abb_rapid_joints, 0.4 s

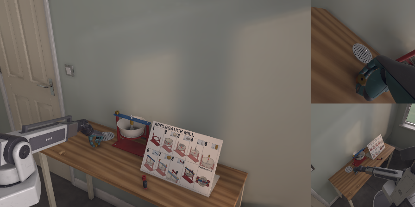R joints -40 72 84 -18 -38 29, 558 396 18, -1 -1 -100, 93 36 -1, 22, tips 16 28 121, 23 66 123, 6 64 122, -8 29 70, -16 30 60. Torso joints 697. Base. Camera 51 -1058 995, 51 75 -41, 83 -56 1
MoveAbsJ [-39.6,71.6,83.7,-18.0,-37.9,29.3], vmax, fine, tool0;
g_MoveTo 21.9;
Set_thumb [15.6,27.9,121.4];
Set_index [23.4,65.6,123.0];
Set_middle [5.8,63.9,122.3];
Set_ring [-8.2,28.9,70.1];
Set_little [-16.2,30.1,60.0];
Set_torso [697.4];
Set_base [0.0,0.0,0.0];

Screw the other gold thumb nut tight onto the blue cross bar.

MoveAbsJ [-37.4,78.4,58.6,-10.3,-42.7,17.0], vmax, fine, tool0;
g_MoveTo 6.7;
Set_thumb [16.2,41.2,117.5];
Set_index [22.5,57.5,120.8];
Set_middle [5.4,58.0,119.7];
Set_ring [-8.2,28.1,65.1];
Set_little [-16.4,31.0,57.5];
Set_base [0.0,0.1,0.0];
